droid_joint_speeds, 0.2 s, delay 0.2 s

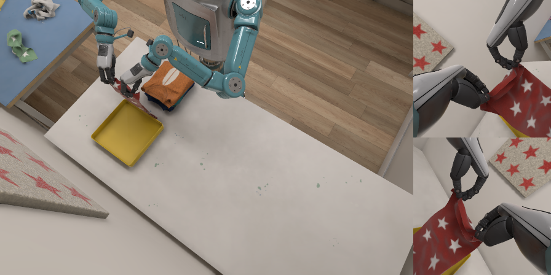R joints 86 35 -67 111 46 -69 45, 566 -64 305, 32 12 -94, 82 46 33, 0, tips 17 43 122, 22 56 125, 4 53 124. L joints 75 23 -51 111 34 -86 42, 566 47 319, 33 -9 -94, -87 35 -34, 0, tips 17 -43 123, 21 -56 125, 5 -54 124. Torso joints 308. Base. Camera 793 607 1196, -26 -24 -94, -58 81 -5

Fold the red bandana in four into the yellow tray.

[-0.05, -0.13, -0.03, -0.42, -0.01, 0.24, -0.22, 1.00, 0.000, 0.000, 0.000, 0.000, 0.000, 0.000, 0.000, 0.000, 0.000, -0.03, -0.07, -0.01, -0.40, -0.04, 0.34, -0.18, 1.00, 0.000, 0.000, 0.000, 0.000, 0.000, 0.000, 0.000, 0.000, 0.000, 0.000, 0.000, 0.000, 0.00]
